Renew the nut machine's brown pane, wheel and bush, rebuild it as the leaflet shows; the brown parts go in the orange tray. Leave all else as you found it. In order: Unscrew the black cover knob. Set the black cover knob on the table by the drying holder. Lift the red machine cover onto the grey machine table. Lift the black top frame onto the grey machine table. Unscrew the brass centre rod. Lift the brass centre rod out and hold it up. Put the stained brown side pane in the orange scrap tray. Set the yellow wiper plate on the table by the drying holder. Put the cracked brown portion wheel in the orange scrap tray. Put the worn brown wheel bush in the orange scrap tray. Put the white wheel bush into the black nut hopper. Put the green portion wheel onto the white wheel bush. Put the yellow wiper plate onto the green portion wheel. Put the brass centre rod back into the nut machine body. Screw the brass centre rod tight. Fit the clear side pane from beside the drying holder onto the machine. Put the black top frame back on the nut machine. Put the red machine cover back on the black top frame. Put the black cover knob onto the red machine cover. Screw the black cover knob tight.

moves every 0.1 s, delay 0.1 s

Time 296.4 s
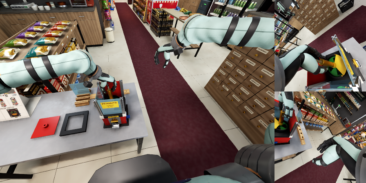C549 R529570359500600500433500574029t512518605i518560606m503560605e604519298 L464597338488599491422485440026t513480604i518442606m503441605e394542283 E488545

L499498499501444500500
L499498499501445500500
L499498499500445500500
L499498499500444500500e535473514
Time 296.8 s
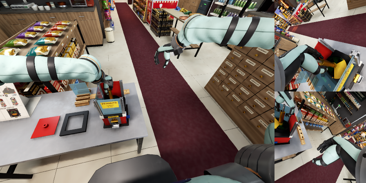C549 R529570359500600500433500574029t512518605i518560606m503560605e604519298 L463597338499599485493485401026t513480604i518442606m503441605e398531284 E488545

L498498499501444501500
L498498498500444502500
L498498497500444501500
L499498498500449501500
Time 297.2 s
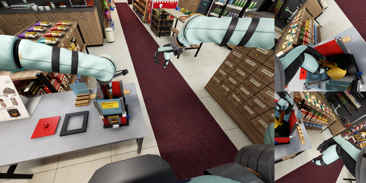C549 R529570359500600500433500574029t512518605i518560606m503560605e604519298 L463597338511599490570485431026t513480604i518442606m503442605e414520290 E488545

L499498498500468501500
hold
hold
hold
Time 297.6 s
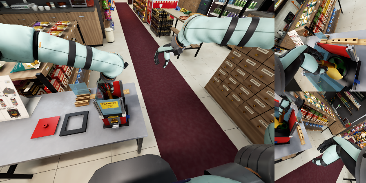C549 R529570359500600500433500574029t512518605i518560606m503560605e604519298 L463597338513599495592486463026t513480604i518442606m503442605e425516291 E488545

hold
hold
Lt500495500i500507500m501506500
hold
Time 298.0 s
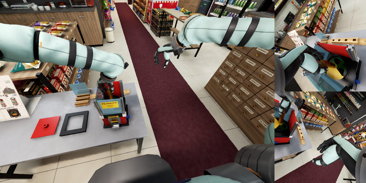C549 R529570359500600500433500574029t512518605i518560606m503560605e604519298 L463597338513599495592486462026t513480604i518442606m503442605e425516292 E488545

Lt500495500i500507500m500506500
Lt500501500i500507500m500506500
Li500502499m500506500
Lm500506500
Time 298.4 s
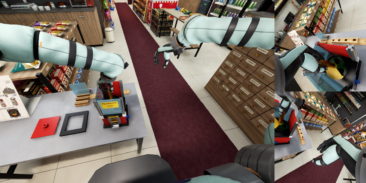C549 R529570359500600500433500574029t512518605i518560606m503560605e604519298 L463597338513599495592486462016t513478605i518448607m503450606e425516292 E488545

Lt500496499i500506498m500501499
Lt501490498i500509498m500501498
Lt501488497i499510498m500502498
hold
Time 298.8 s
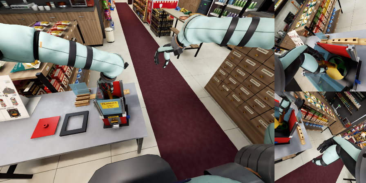C549 R529570359500600500433500574029t512518605i518560606m503560605e604519298 L463597337513599495592486462014t513477604i518450606m503451605e425516292 E488545

L500499499500513500500i499510497m500503499
L500499499499536500500t501489497i500511496
L501499499499551500500t501488497i500512496m500504498
L501499499500556499500t501487496i499513495
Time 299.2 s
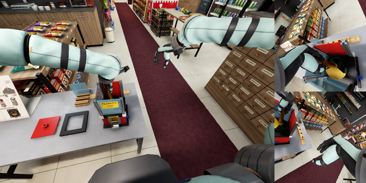C549 R529570359500600500433500574029t512518605i518560606m503560605e604519298 L463597338510599490573486433013t513476604i518450606m503451605e420517291 E488545

L501499499500557499500t501486496m501505498
L501499498500557499500
L501499498500557499500t502486496
L501499497500557499500
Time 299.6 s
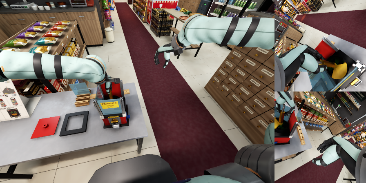C549 R529570359500600500433500574029t512518605i518560606m503560605e604519298 L464597338499599485496485401013t512476604i518450606m504451605e402528286 E488545

L500499497500557499500
L500499497500557499500
L500499497500556499500
L499499497500556499500
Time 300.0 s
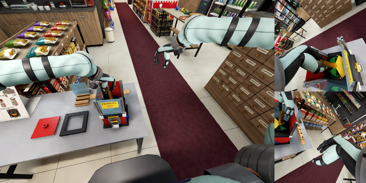C549 R529570359500600500433500574029t512518605i518560606m503560605e604519298 L464597337488599491422485439013t513476604i518450606m504451605e394538282 E488545

L499499496500557499500
L498499496500557500500
L498499497500557500500
L498499497500557500500
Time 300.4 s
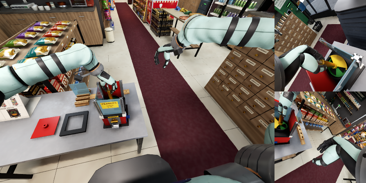C549 R529570359500600500433500574029t512518605i518560606m503560605e604519298 L464597337486599503403486521013t513476604i518450606m504451605e399548286 E488545

L497499497500556500500
L497499498500556501500
L497499498500544501500
L498499499500520501500
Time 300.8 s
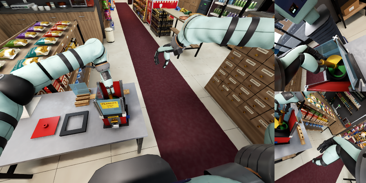C549 R529570359500600500433500574029t512518605i518560606m503560605e604519298 L464597337494599512451487586013t513476604i518450606m504451605e414550294 E488545

L498499499501505501500t501489497i499512496m500504498
Lt501490497i499511496
Lt501488497i499512496
L499499499500499501500t501494498i499506498m500502499
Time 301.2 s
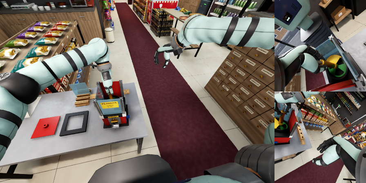C549 R529570359500600500433500574029t512518605i518560606m503560605e604519298 L464597337495599513461487591013t513476604i519450606m504451605e417549295 E488545

L499498499500498501500t501500500i499500500m501500500
L499498499500495500500t500501500i500499500m500499500
L499499499501493500500t500501500i500498500m500498500
L499499499501481500500t500502500i500498500m500498500
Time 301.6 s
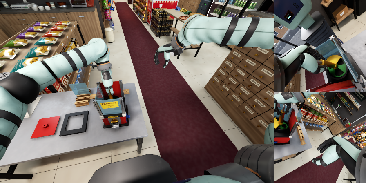C549 R529570359500600500433500574029t512518605i518560606m503560605e604519298 L464597337494599512456487589016t513478604i519448606m504450605e417549295 E488545

L499499499500461500500t500503500i500498500m500497500
L500499500500448500500t500504500i500492499m500492500e469500487
L500498500500445500500t500502500i499494499
L499498500500444499500t500499500i499496499
